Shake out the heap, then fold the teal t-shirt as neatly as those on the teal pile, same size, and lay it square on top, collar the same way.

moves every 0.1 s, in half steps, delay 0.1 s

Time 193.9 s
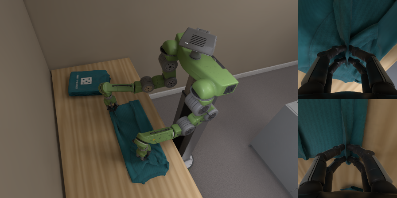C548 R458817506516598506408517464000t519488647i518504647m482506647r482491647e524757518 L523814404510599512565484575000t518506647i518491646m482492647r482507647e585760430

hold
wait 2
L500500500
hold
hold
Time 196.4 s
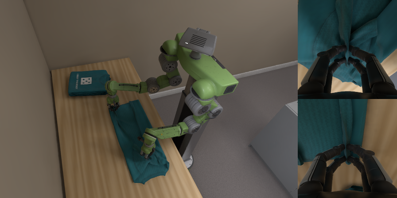C548 R459817506501600500407501464000t519488647i518504647m482506647r482491647e534761521 L528814406500600500566500576000t518506647i518491646m482492647r482507647e598764436

R521498509502500499500t500502497i500499495m500497495r500504495 L517498513508500493500t500501497i500504496m500504496r500496495
R520498507t500490500i500516500m500514499r500489500 L519498512508500493500t500514500i500489500m500488500r500513499
R520498507501500497500t500488501i500518500m500517500r500486501 L519496512508500493500t500516500i500485501m500485500r500516499
R520500507501500497500t500488502i500518502m500517502r500485502 L519498512508500493500t501515501i500484502m500484501r500517501
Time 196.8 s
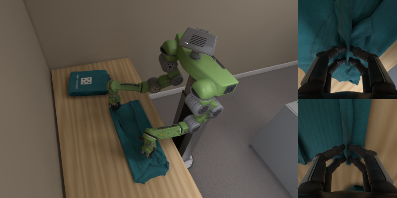C548 R463817508501600500407501464005t519487645i518508645m482509645r482490645e537761522 L530814408504600505565494575005t518511646i518490644m482490645r482510645e598762436

R518498508501500497500t500496501i500508501m500508501r500493501 L516498512508500493500t500505500i500493501m500493501r500508501
R520500507i500502500m500502500r500498500 L517498513508500493500m500499500r500501500
R520498507501500497500t500501500i500499500m500499500 L517496513508500493500i500501500m500501500r500498500
R521498509r500501500 L519498512508500493500t500499500
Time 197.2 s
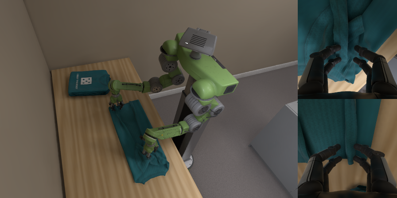C548 R467817509503600501407503464031t519477647i518524647m482523647r482477647e540761523 L534814411509599510565487575031t518524646i518476646m482476647r482524646e598759437

R519498510502500499500 L518498511508498493500
R520500507 L518498511508500493500
R514500504501500497500 L511498507
hold
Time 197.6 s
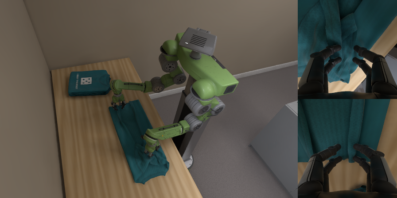C548 R471817511504600502407504464030t519477647i518523647m482523647r482477647e544761523 L537813413514598515564480574030t518523646i518477646m482477646r482522646e598757437

hold
L501500502
hold
hold
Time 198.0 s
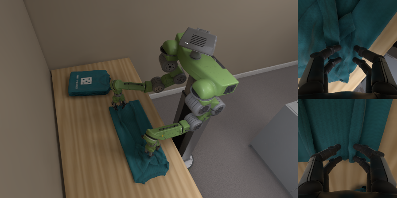C548 R471817511505600502407505464030t519477647i518523647m482523647r482478647e544761523 L538813414514598516564479574029t518523646i518477646m482477646r482522646e598757437

R502482499499498503500t500495500i500505500m500505500r500495500 L495488503498498501500t500506500i500494500m500494500r500507500
R502466496500494504500t500493500i500507500m500507500r500493500e504504500 L486474503495496503500t500507500i500493500m500493500e496506498
R502448492498490505500e502504499 L475458505491496508500r500506500
R501438486497488506500e499504498 L466450505488494511500
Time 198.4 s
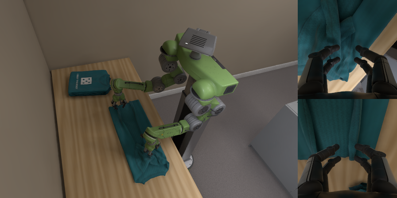C548 R471813510503600502408503461040t519472647i518527647m482527647r482473647e544760523 L536810414512598514563482575040t518528646i518472646m482472647r482528646e598757436

R495438475498482504500e488494495 L459450509490492510500e482506489
R491452464498478501500e478490489 L454460512491490508500e470514487
R479460447500474500500 L449466511491490505500e462510485
R470464434500474500500 L447470512493490504500
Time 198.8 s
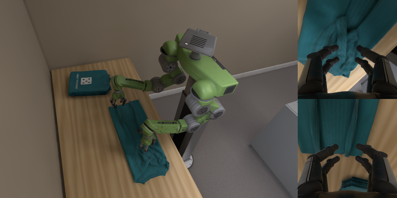C548 R469801504500600500414500449043t519470647i518530647m482529647r482471647e542760522 L527801416505600506559492580043t518530646i518470646m482470646r482529646e595758435

R463472422500472500500 L448474513494490506500
R460474417498472501500 L448478513494490506500
R462480416498474501500 L451482514494490506500
R466484420498474501500 L452486513496490505500
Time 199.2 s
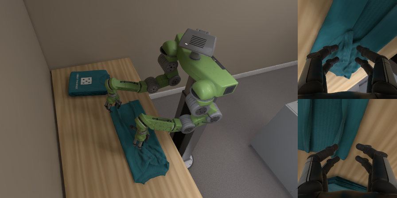C548 R461796488500600501426500433043t519470647i518530647m482529647r482471647e531755516 L515796419502600502554497584043t518530646i518470646m482470646r482529646e587757433

R467488422498476501500 L454488512498490504500
R468490424498478501500 L454490512499490503500
R469492425498478501500 L456490511498492501500
R469492425498478501500 L456492511500492500500
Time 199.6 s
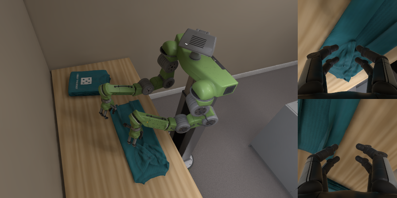C548 R454794472500600501438501422043t519470647i518530647m482529647r482471647e521752507 L505794421501600500548500588043t518530646i518470646m482470646r482529646e578756432

R468492424498478501500 L457492513501492502500
R469494425499478503500 L459494512501492502500
R473496428499480503500 L462494510499494503500
R476496433498482501500 L466496510499494503500
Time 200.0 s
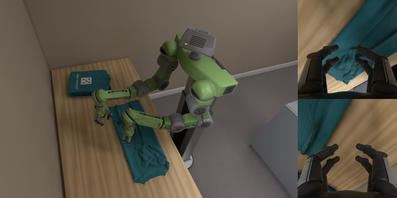C548 R447792456500600501451501413043t519470647i518530647m482529647r482471647e511747497 L496793423501600500543499591043t518530646i518470646m482470646r482529646e570753431

R480496449498486501500 L475496509501494502500
R487498464498490504500 L483498507
R495500482498494504500 L491498505
hold
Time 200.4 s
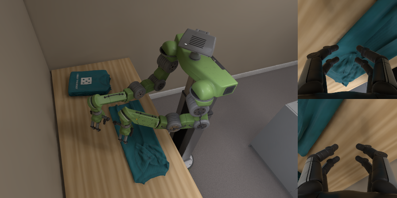C548 R443792446500600501460501409043t519470647i518530647m482529647r482471647e505744490 L490793425501600501540499592043t518530646i518470646m482470646r482529646e564752431

hold
hold
R501500502
hold
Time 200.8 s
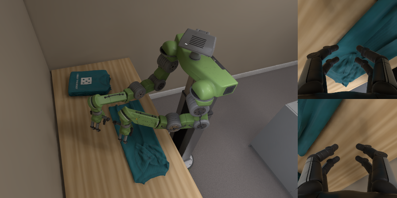C548 R443792446499600500460500408043t519470647i518530647m482529647r482471647e505744490 L490792425500600501540499592043t518530646i518470646m482470646r482529646e564752431

B500499503
B499498510
L503498501 B497495522
B496492534
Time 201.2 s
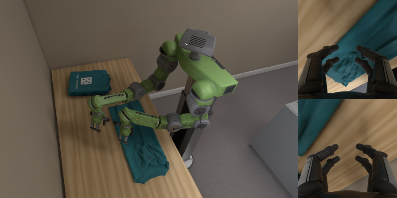C548 R443792444499600500462500408043t519470647i518530647m482529647r482471647e505744489 L491793424500600501538499592043t518530646i518470646m482470646r482529646e564752431

B495490546
B494488555
B493486564
B492483571
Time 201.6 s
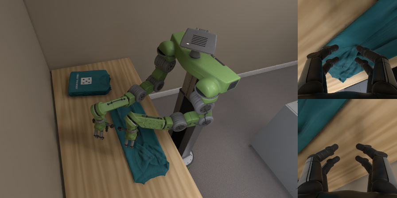C548 R451792429499600500475500403043t519470647i518530647m482529647r482471647e506744483 L502792415500600501525499597043t518530646i518470646m482470646r482529646e572752433

B491482577
B491482580
B491482581
B492481582
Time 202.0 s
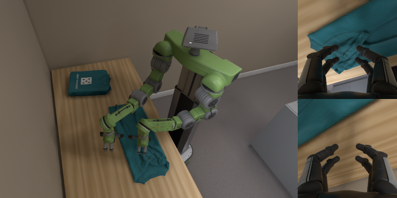C548 R468792407499600500497500400043t519470647i518530647m482529647r482471647e509744472 L520792405500600501503499600043t518530646i518470646m482470646r482529646e584752437

B492481580
B492482576
B492484570
B493486564
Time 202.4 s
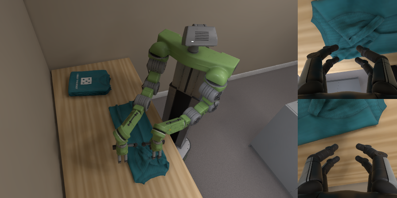C548 R489792389499600500519500402043t519470647i518530647m482529647r482471647e515744462 L540792399500600501481499598043t518530646i518470646m482470646r482529646e596752445

B494488555
B495490545
B496493534
B497495522
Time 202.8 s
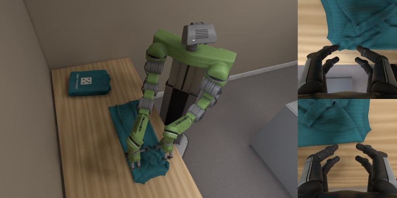C548 R505792380499600500534500406043t519470647i518530647m482529647r482471647e520744456 L554792398500600501466499594043t518530646i518470646m482470646r482529646e603752452

B499498510
hold
hold
hold
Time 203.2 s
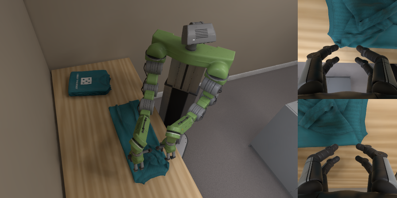C548 R509792379499600500536500407043t519470647i518530647m482529647r482471647e522744454 L557792398500600501463499593043t518530646i518470646m482470646r482529646e605752454

hold
hold
R500498500t500501500i500499500m500499500r500501500 L499504498t500499500i500502500m500503500r500498500
R497500495 L499510489t500495499i500508498m500508498r500492498
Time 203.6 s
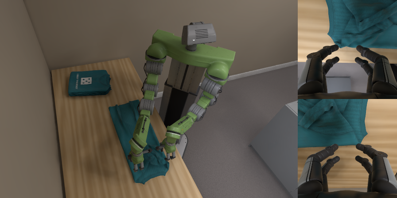C548 R509792379499600500536500407043t519470647i518530647m482529647r482471647e522744454 L557792398500600501463499593043t518530646i518470646m482470646r482529646e605752454

R496502489 L497518483t500499500i500502500m500502500r500498500
R497502486 L497522479i500499501m500499501r500501501
R496504484 L496526477m500497501r500504501
R497508483 L496528477
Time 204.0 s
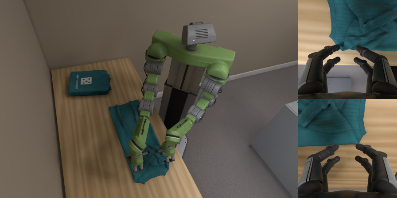C548 R508793376499600500536500407042t519471647i518529647m482529647r482471647e521743452 L556797394500600501463499593039t518528646i518473647m482473647r482527647e603754452

R498512485 L497530479i500499500m500499500
R499512487 L496530481
R500514488 L498530485
R500516488 L499528489
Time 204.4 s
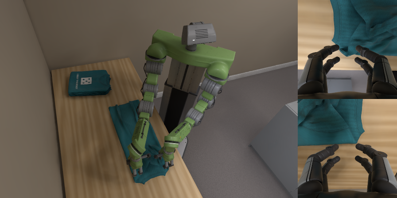C548 R507795372499600500536500407042t519471647i518529647m482529647r482471647e521742449 L555803389500600501463499593041t518528646i518472647m482472647r482529647e601757448

R500518491 L499528494
R500518491500500500500 L500530496497500499500
R501522490 L502532499
R506526490 L501532502
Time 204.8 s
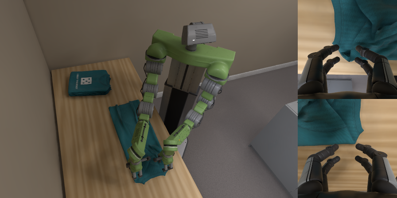C548 R507800370500600500536501407042t519471647i518529647m482529647r482471647e520742446 L555810387500600500463500593041t518528646i518471647m482472647r482529647e601760447

R509532492 L502532503
R511536496 L502530503
R512534498e505500497 L506522503
R514530501 L512514505
